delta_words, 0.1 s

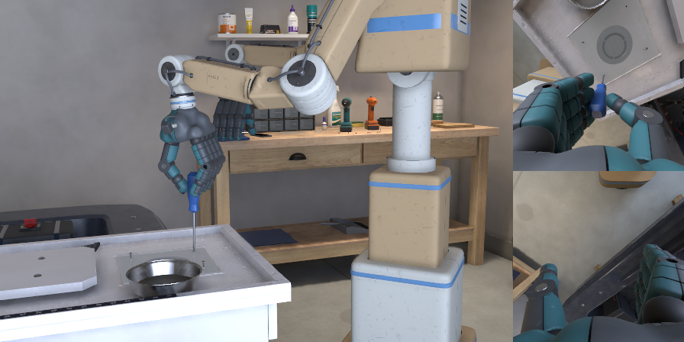R -63 178 2004, 0 100 0, -47 0 -89, 156, tips 0 -96 181, 43 93 184, 14 93 184, -14 93 184, -43 93 184. L -155 240 1330, 9 100 1, -96 9 27, 19, tips 0 27 179, 43 -19 184, 14 -18 184, -14 -19 184, -43 -18 184. Camera 415, 0 16 99, 100 2 0

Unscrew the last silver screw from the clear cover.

R right 0 tipaway 0 L right 2 down 6 away 1 tipnear 1 ccw 21 close 15t500479493i500510496m500510497r500510497l500510497
